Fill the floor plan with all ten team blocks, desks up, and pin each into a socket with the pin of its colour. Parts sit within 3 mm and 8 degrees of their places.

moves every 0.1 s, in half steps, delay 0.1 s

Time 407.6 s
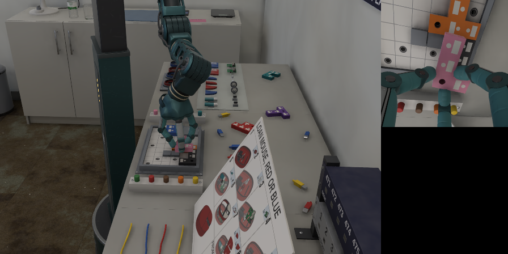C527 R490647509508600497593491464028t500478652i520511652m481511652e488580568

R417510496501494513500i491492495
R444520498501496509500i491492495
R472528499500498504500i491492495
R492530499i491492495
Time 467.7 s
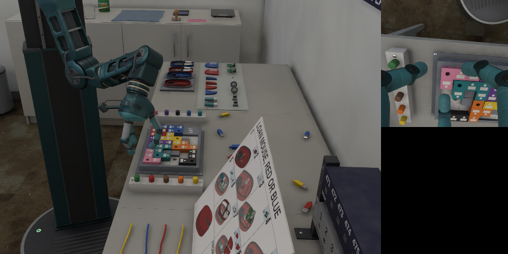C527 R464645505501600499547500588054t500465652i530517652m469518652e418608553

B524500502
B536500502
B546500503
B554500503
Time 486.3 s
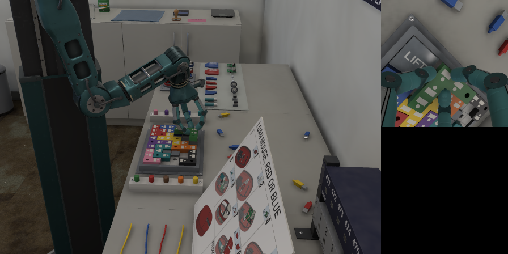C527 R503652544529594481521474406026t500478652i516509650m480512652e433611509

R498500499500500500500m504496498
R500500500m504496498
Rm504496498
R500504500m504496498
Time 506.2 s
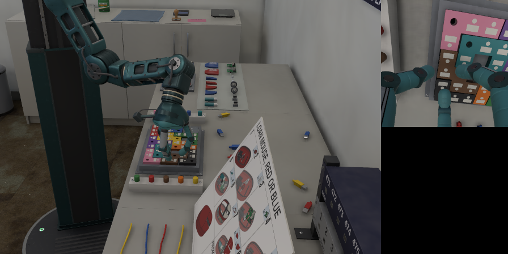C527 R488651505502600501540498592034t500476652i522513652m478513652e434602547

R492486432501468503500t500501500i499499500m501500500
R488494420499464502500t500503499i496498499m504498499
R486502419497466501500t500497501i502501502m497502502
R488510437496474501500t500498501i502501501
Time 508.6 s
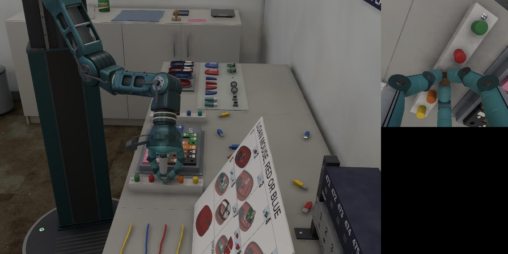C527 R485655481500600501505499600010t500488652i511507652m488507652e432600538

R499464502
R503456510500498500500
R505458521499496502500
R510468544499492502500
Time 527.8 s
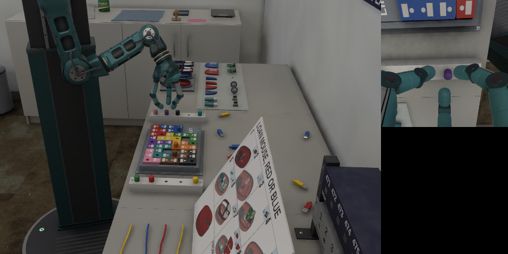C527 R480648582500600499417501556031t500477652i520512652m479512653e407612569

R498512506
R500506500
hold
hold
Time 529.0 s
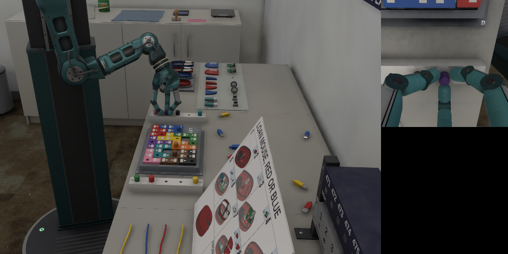C527 R479655584500600500416500554015t500485653i514508653m487508653e405612568

Rt500501500m501499500
Rt500503499i497498499m504498498
Rt500507496i492495495m510494494
Rt500510495i489494493m513493493
R500494500t500509495m512493493
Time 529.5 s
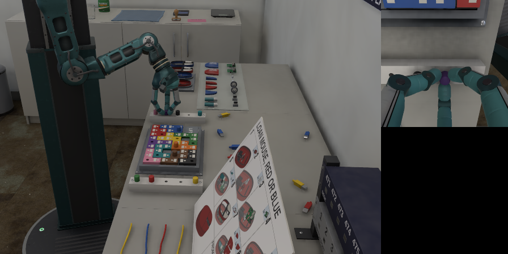C527 R479655584500600500416500554011t500486653i513507653m488507653e405612568

R500484500t500508496
R500470500
R501460498m511494494
R500456487500506500500
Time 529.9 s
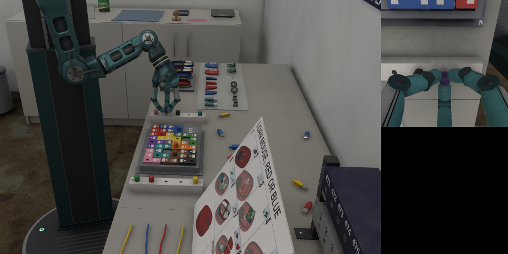C527 R479652584500600500416500554010t500487652i512507652m489506653e406612568

R498458470499512502500
R497470442499520502500
R494484415499528502500
R488494394499536502500
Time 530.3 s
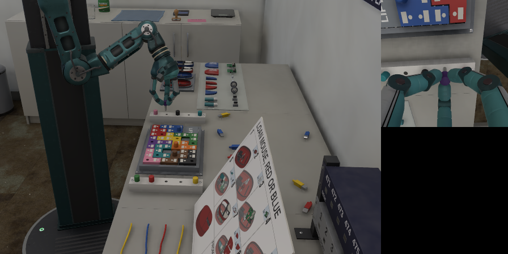C527 R479643577500600500421500561010t500487652i512507652m489506653e408612568

R485498385499540502500i489494494
R480500381498542499500t500510495i488493492m513492492
R477500384498542499500t500511494i486492491m514491491
R476504398498538499500m515491491
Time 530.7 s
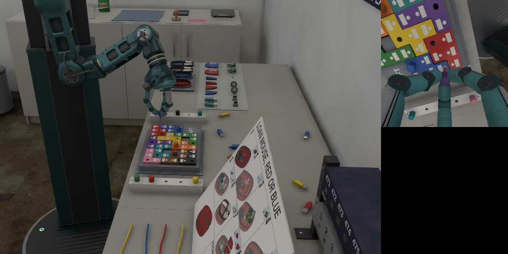C527 R476643552499600501441499581010t500487652i512507652m489506653e406612565

R478510418498530499500
R483518445498520499500
R489520471498512499500
R496518488t500509495i488493493m513492492
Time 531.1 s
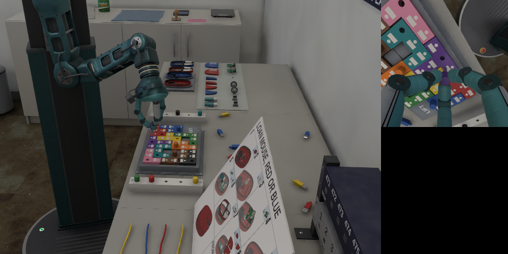C527 R471645534500600501461499592009t500488652i512507652m489506652e405612563

R499514497t500507497i490494495m510494494
R500506500498500499500
hold
R502500501t500508496
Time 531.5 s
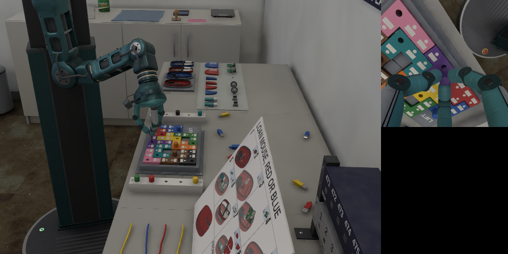C527 R470648533500600500464500593010t500487652i512507652m489506652e403612563

hold
hold
R500502500
R500506500499500497500
R500508500
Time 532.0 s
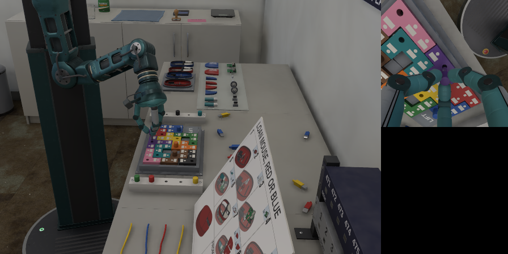C527 R471648533500600500464500593010t500487652i512507652m489506652e403612563

R500510500
R500512500
R500512500
R500510500
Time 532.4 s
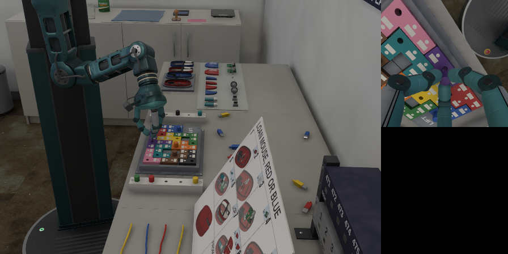C527 R471650533501600499464501593010t500487652i512507652m489506652e402612563

R500512500
R500512500
R500510500
R500510500
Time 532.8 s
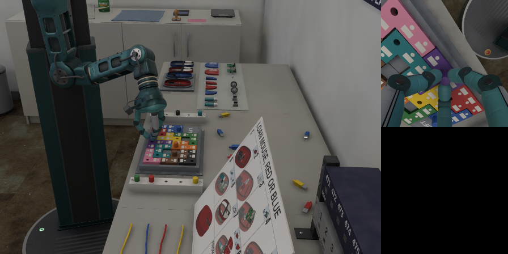C527 R471653533501600499464501593010t500487652i512507652m489506652e401612563

R500510500
R500506500
hold
hold
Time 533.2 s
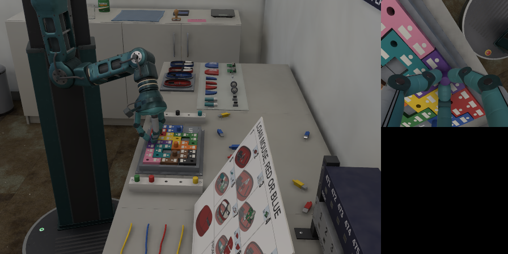C527 R471655533501600499464501593010t500487652i512507652m489506652e401612563

Rt500504498i495497497m505497497
R500498500t500501500i499500500m501500500
Rt500499500i501500500m499500500
R500496500t500498500i501501500m499501500
R500490500t500498499i502501499m498501499
R501484498t500497500i502501500m498501500
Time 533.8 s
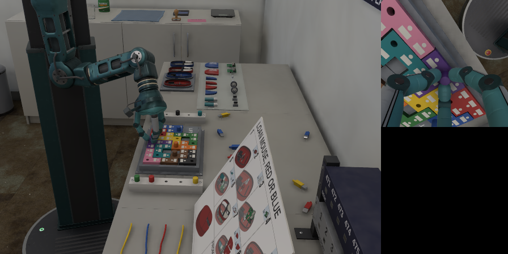C527 R471654533501600499464501593013t500485653i514508653m487507653e401612563

R501478492500502500500t500492500i507504500m492504500
R499472478499506502500
R497476453499514502500t500494500i505503500
R497484429499520502500
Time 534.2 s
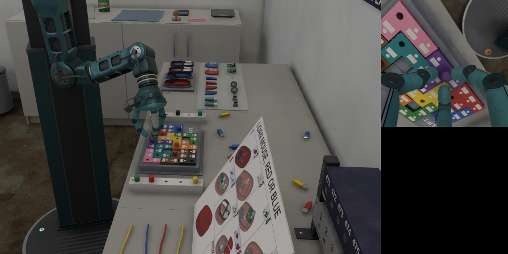C527 R471649531501600499465501594026t500479652i518511652m482510653e403612563

R495492405499524502500
R490498389499528504500
R486500383499528502500
R485500385500526500500
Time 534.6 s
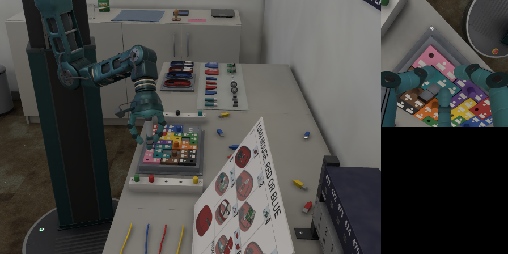C527 R469647511499600499483500599031t500476652i521512652m479512653e411611557

R482502392500524500500
R482504405498520499500
R486508430499514497500
R490512454499508497500
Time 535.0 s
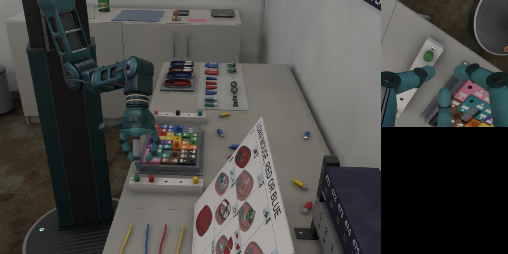C527 R466648488499600500501500600031t500476652i521512652m479512653e418608546

R495514479498504499500
R499512496
hold
hold
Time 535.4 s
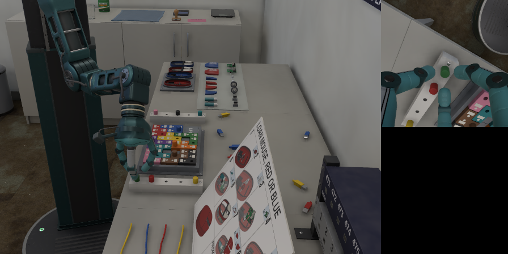C527 R465651481500600500505500600031t500476652i521512652m479512653e419607543

hold
R497510501t500502500i498499500m503498500
R497518503t500505500i496498500m505497500
R499522502
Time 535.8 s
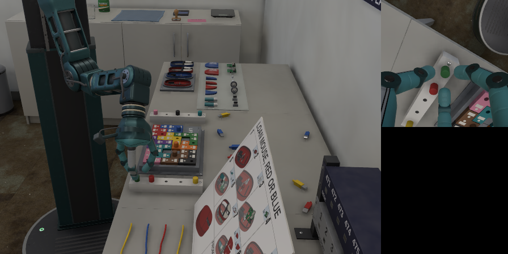C527 R465651482500600500505500600031t500477652i521512652m480512653e418607544

R500520500t500505500i496498500m505497500
R500512500t500505500i496498500m505497500
R500504500t500505500i496498500m505497500
Rt500505500i496498500m505497500
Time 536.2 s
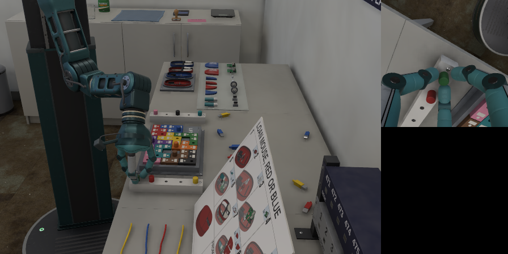C527 R464655482500600500505500600019t500483652i516509652m485508653e418607544

Rt500505500i496498500m505497500
Rt500499500i496498500m501500499
Ri498499500
Rt500506497i494497497m508495496
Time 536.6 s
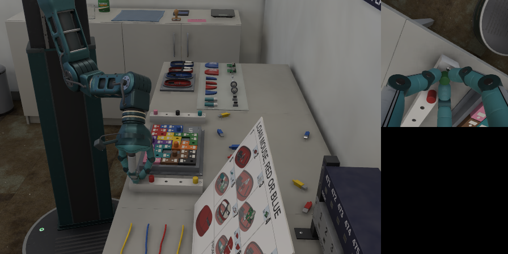C527 R465655482500600500505500600012t500486653i513507653m488507654e418607544

Rt500512495i490494494m514492493
Ri489494493
Rt500509496
hold
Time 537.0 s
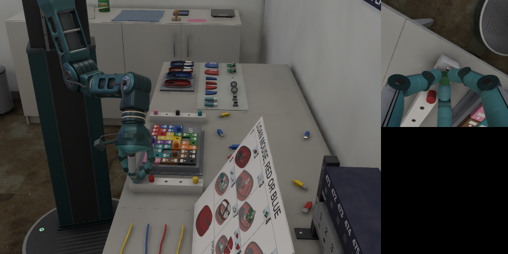C527 R465656482500600500505500600010t500487652i512507652m489506653e418607544

Ri490494494m513493493
hold
hold
R500492500
R500484500
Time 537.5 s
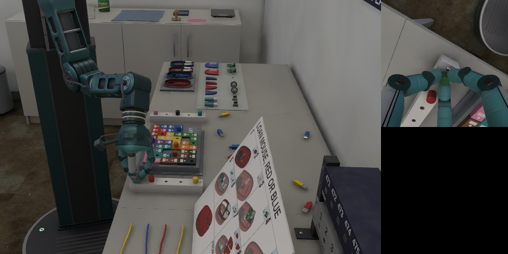C527 R465655482500600500505500600010t500487652i512507652m489506653e418607544

R500470500
R500460500
R510456508500496500500
R523460519500492500500
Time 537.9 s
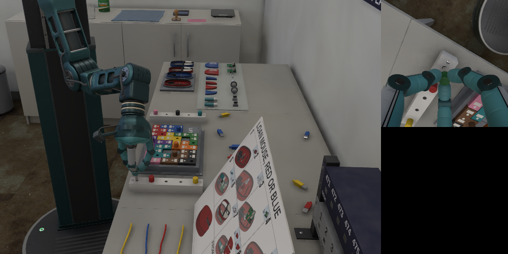C527 R465648482500600500504500600010t500487652i512507652m489506653e419607544

R543470536502484501500
R561482555501476503500i490495495m514493493
R575494571499470502500i490495495m514493493
R579500583500468500500i490495495m514494493
